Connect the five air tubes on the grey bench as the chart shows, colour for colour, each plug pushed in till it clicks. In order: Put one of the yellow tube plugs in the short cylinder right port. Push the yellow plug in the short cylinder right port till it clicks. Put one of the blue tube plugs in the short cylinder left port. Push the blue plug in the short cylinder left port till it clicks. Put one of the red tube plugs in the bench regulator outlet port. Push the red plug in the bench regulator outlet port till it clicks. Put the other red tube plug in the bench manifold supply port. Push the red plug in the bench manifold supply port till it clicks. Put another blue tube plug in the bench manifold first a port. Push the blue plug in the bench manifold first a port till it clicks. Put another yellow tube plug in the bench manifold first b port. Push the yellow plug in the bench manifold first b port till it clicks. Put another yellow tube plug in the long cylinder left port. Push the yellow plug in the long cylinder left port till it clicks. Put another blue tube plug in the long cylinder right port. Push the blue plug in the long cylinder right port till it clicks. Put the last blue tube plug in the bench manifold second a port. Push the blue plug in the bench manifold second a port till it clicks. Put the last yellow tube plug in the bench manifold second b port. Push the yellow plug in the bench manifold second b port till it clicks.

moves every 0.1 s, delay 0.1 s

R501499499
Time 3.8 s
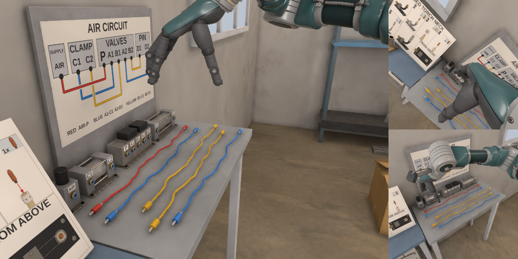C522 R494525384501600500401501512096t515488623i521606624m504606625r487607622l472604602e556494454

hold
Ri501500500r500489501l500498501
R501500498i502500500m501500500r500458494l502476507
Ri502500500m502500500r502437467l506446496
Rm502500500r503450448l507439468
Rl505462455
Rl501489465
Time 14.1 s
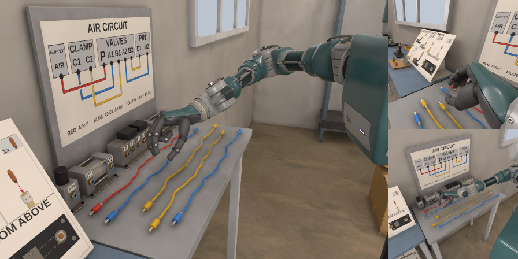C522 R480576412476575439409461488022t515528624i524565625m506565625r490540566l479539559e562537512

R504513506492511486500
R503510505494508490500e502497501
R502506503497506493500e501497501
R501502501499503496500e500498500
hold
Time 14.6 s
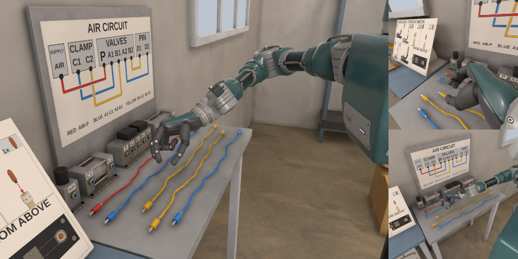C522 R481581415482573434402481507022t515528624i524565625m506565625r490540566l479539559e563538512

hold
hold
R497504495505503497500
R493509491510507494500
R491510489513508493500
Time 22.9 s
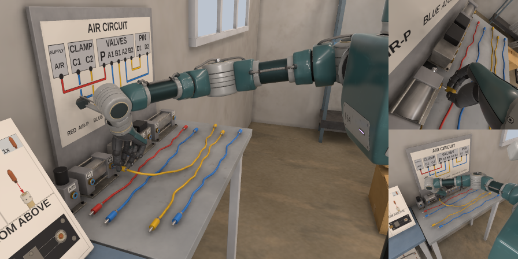C522 R446598436480597486535521591009t515536624i524559625m506559625r490543556l478542551e517542464

R498499500
hold
Rt504521492i497489496m500489495
R500500499
hold
hold
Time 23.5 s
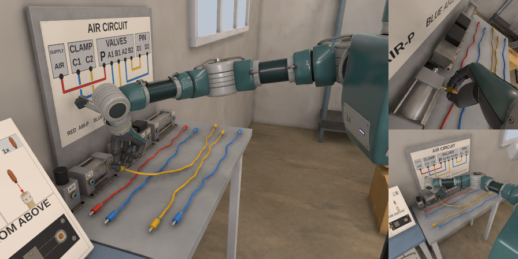C522 R445598436480597486535521591009t514535624i523558625m506559625r490543556l478542551e517542463

R499499500
R497498500
R496498500
Rt504516494i499492497m500492496
R498499500t501506499i500497499m500497499
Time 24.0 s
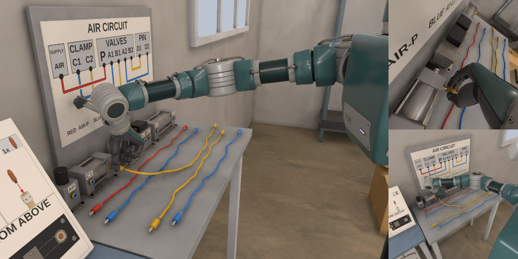C522 R445598436480597486535521592009t514536624i523559625m506559625r490543556l478542551e517541462

Rt500499500i500501500m500501500
Rt500499500m500501500
Rt500498500i500502500m500502500
Rt500498500i500502500m500502500
Rt501496500i500504500m500504500
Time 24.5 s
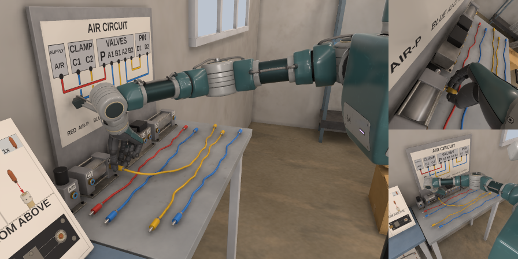C522 R444598436480597486535521591014t514533624i523561626m506562625r490543556l478542551e516541462

hold
Rm500502500r500499502l500499501
Rr500499504l500498504
Rl500499503
R505500498500504502500r500499506l501499505
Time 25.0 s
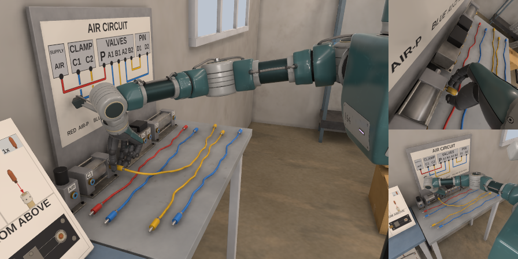C522 R444598436480597486535521592020t514529624i523564626m506565625r490542558l478541552e516541462

R510500496500507504500l500500503
R512500495499509505500r500499505l500500503
R512501495499509505500r500500502l500500502
R510502496500510505500r500500502
R508502496500510506500
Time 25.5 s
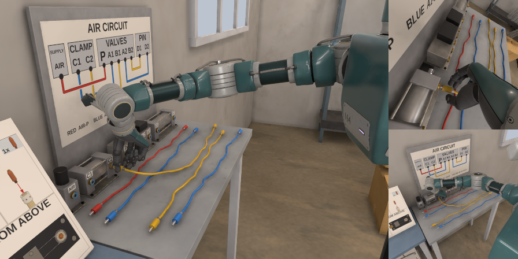C522 R448598435472595488544524586021t515529624i523564626m506565625r490540565l478540558e518544466

R507502495500510506500l501500501
R507502496500510506500e505516500
R504501498500507504500l500499501e504516498
hold
hold
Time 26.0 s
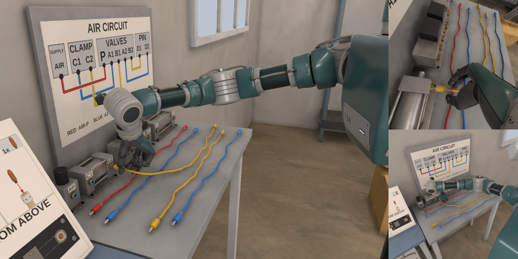C522 R450599434461592493556530577021t515529624i523564626m506565625r490541566l479539559e520550467

hold
hold
R502499499
Rt500503500i500497500m500498500
Rt500505500i500495500m500495500
Ri500494500
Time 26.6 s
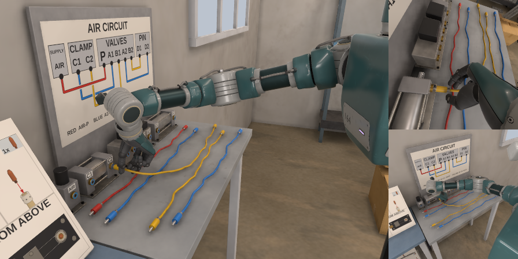C522 R450599434461592493556530577018t515531624i523563626m506564625r490541566l478539560e520550467

Rt500505500i500494500m500495500
Rt500504500i500494500m500495500
Rt500505500i500494500m500495500
Rt501500500i500494500m500495500
Ri500499499m500494499
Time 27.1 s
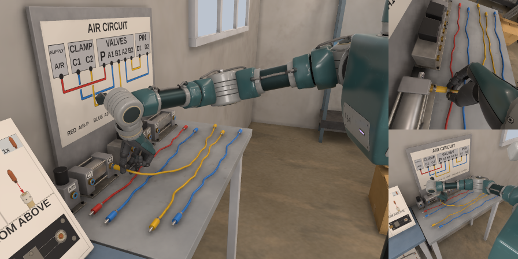C522 R450599434461592493556530577006t515536625i524555626m507558626r490541566l478539560e520550467

Rm500493499
Rm500493499
Rt500502499m500493499
Rt501508498i499497499m499497498
Rt502517495i499493498m499493496r500500498l501501498
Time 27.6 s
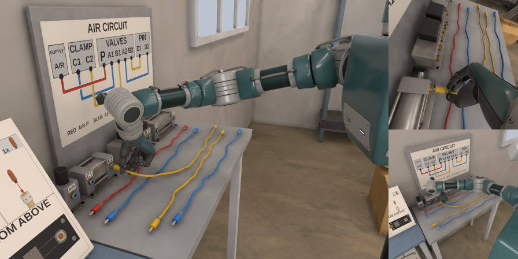C522 R451599434461592493556529577006t515532625i524554625m507552626r490541566l478539560e521550467

Rt503525491i498490496m498490494r500500497
Rt503523492i498492497l501501497
Rt503524491i498491496m499489494r500500497
R500499500i498491496r500500497l500500498
R498498501l500500498
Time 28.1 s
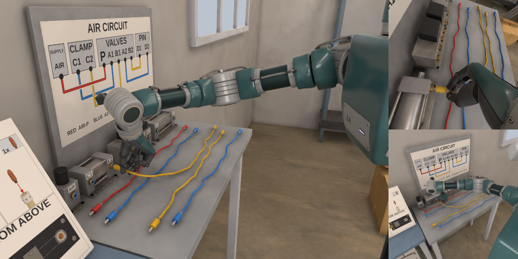C522 R450599434461592493556530577003t514535625i524553625m506553626r490541562l479540556e520550467

R496497502t503525490i497490496m499488494r500500497l500500498
R494497502l500501498
R492498502r500500497l500501498
R491499503l500501498
R491500503r499501498l500501498
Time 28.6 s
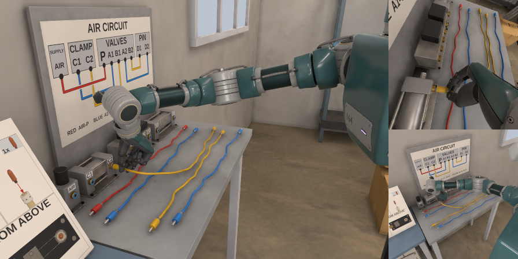C522 R449598434462592493556529578002t515536625i524554625m508552625r491541558l479541553e520549466

R494499502
Rl500501499
R495498502r500501499
hold
Rr500502499
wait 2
R499499501
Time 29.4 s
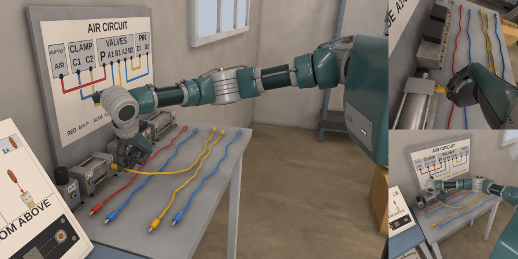C522 R448599435462592493556529578002t515536624i523554625m508552625r490543556l478542551e519549465

R502500499
R503500499
R504500498
hold
hold
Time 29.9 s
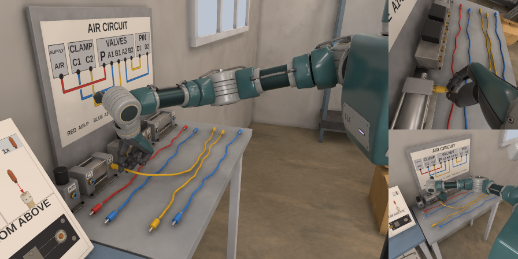C522 R449599435461592493556530578003t515535625i524553625m508552625r490543556l478542551e520549466

R501499499t502518493i498494497m497494496r500499502l501499501
R500499500t500504498i500504500m498504499r500499504l501498505
Rt500495500i500511500m499511500r500496507
R501497499t501493500i501511500m500511500r500498507
R506490499t501492500i500509500m500509500r500499505l500500502
R511482499500499500500t500498500i500502500m500502500r500501503l500500502
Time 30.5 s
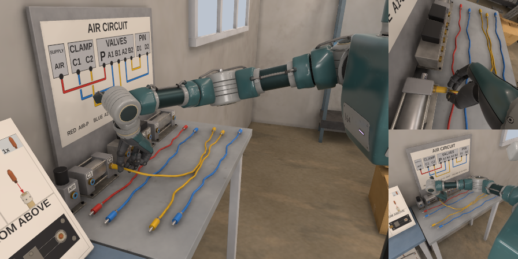C522 R449598435461592493556530577015t515532624i524562625m507562625r490540563l479540556e520549466

R513478497499494501500t500499500i500501500m500501500r500500502
R511478493498488502500l500500502
R508482489500484501500
R505487486503482500500l500499501
R502491484505481499500
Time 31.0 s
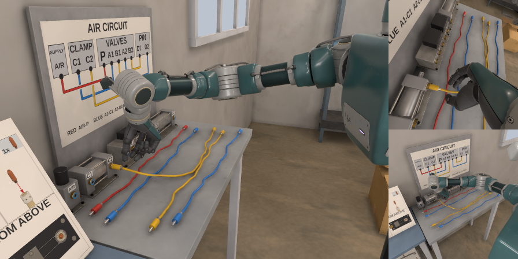C522 R454588432461591486543531585022t515529624i524565625m507566625r490540566l478540559e522547472

R501493483506481499500
R500496483505482499500
R499497484505482499500
R499498485505482499500e497490498
R499498484504481500500e497491498
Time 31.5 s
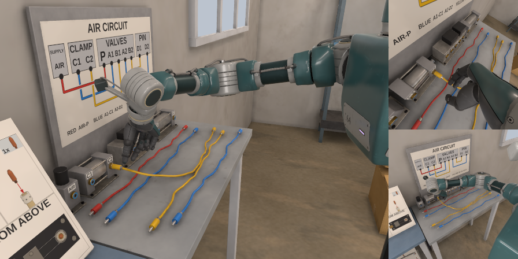C522 R454585424468593483511522597022t515529624i524565625m507566625r490540566l478539559e520544471

R499498485504481500500
R499499485504482499500
R498499485504482499500
R498499485504482500500
R498499486503482500500
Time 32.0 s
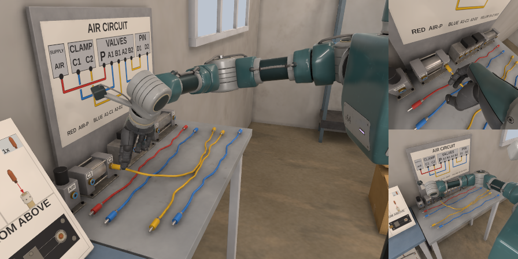C522 R454585416475595480477514596022t515529624i524565625m507566625r490540566l478539559e519540470

R499500486503481500500
R499500485503481500500e499493501
R498500485503482500500
R498500484503482500500
R498501484503482500500
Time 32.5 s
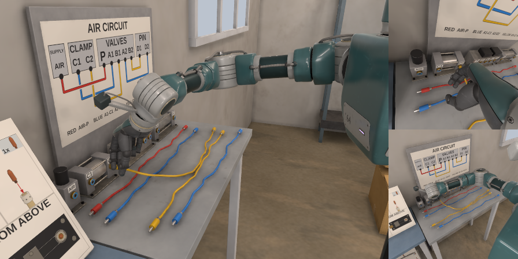C522 R453585409482596479446508584022t515529624i524565625m507566625r490540566l478539559e519537470

R498502484504482500500
R498503484504481500500
R498504483504481500500
R498507483504482499500
R498511485505482499500e498498496
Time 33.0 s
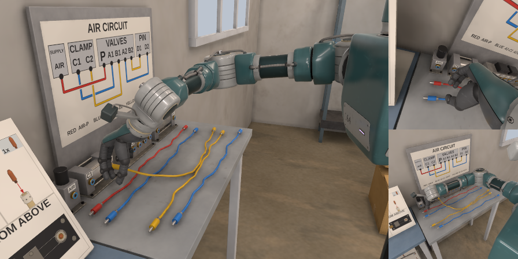C522 R452587401489598481420503561022t515529624i524565625m507566625r490540566l478539559e518537469

R499515487505482499500
R499517492504486499500
R500518496502491500500
R501511498501495500500
R501504500
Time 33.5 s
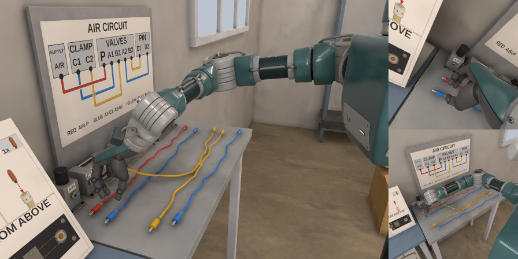C522 R451595395496599486407501537022t515529624i524565625m507566625r490540566l478539559e518538467

hold
hold
R500504494500499500500
R499509490500498500500
R499513491
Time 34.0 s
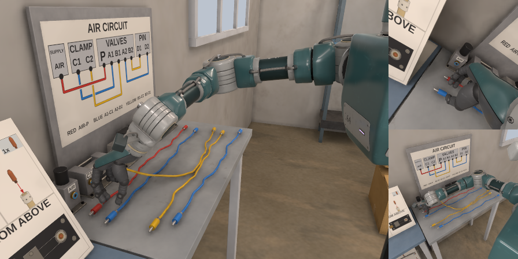C522 R450598394496599487406501534022t515529624i524565625m507566625r490540566l478539559e518540466

R500514494
R501514498
R501513499
R501511499
R501508499
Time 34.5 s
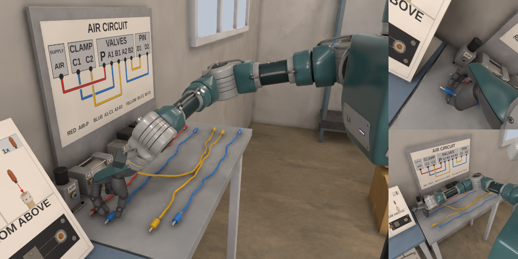C522 R450605393496599487406501533022t515529624i524565625m507566625r490540566l478539559e518544464

R501505499
R501504499
hold
Rm499501502
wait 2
Rm500502502
R503502499t500502500i500498500m500500501
